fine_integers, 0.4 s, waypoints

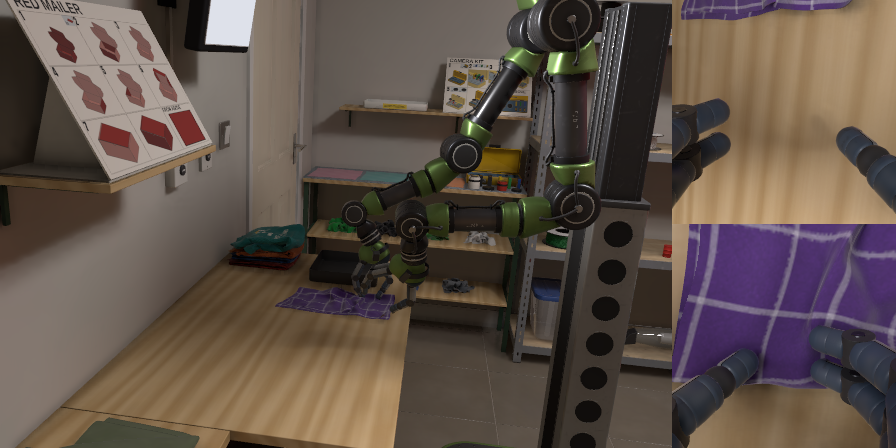R 465 -67 20, 2 26 -97, 97 24 8, 31, tips 0 -25 145, 12 24 147, -12 24 147. L 412 182 112, 54 -28 -79, -83 -2 -56, 65, tips 0 42 145, 12 -41 147, -12 -41 147. Base. Camera 295 1584 678, 16 -95 -27, -98 -18 4
46489,-6738,2015,-18223,-23540,-3263,3134,0,-2474,14513,1151,2366,14652,-1151,2375,14657,41240,18236,11234,-18996,20411,-8949,6549,0,4161,14540,1151,-4100,14656,-1151,-4096,14688,0,0,0

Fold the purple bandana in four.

44360,-6699,1839,-18212,-23537,-3267,3143,0,-2484,14510,1151,2380,14652,-1151,2339,14660,41234,18229,11236,-18996,20410,-8949,6612,0,4187,14541,1151,-4146,14654,-1151,-4131,14690,-14,20,3
